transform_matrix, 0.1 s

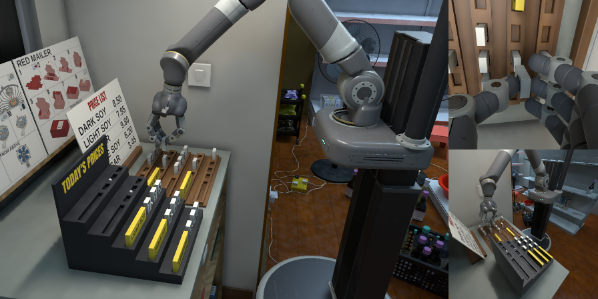R 670 -74 977, 17 -5 -98, 98 -13 18, 9, tips 0 -16 176, 30 15 178, 0 17 178, -30 14 178. Base. Camera 478 1088 1541, -1 -89 -46, -100 -1 4
matrix: 0.133 0.976 0.174 0.670 0.991 -0.126 -0.048 -0.074 -0.025 0.179 -0.984 0.977; gripper: 0.009; thumb: 0.000 -0.016 0.176; index: 0.030 0.015 0.178; middle: 0.000 0.017 0.178; ring: -0.030 0.014 0.178
base: 0.000 0.000 0.000

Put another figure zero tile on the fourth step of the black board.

matrix: 0.133 0.976 0.175 0.675 0.990 -0.123 -0.065 -0.026 -0.042 0.182 -0.982 0.993; gripper: 0.000; thumb: 0.000 -0.014 0.175; middle: 0.000 0.014 0.177
